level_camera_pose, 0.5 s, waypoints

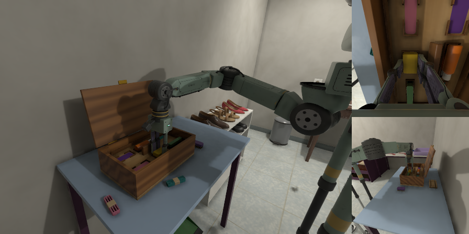R -53 370 583, 0 100 0, -80 0 60, 33. Base. Camera 456, 1 36 93, 100 -3 0
R487593396500600500420500560033 B500500500

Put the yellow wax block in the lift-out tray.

R487593396500600500420500560048
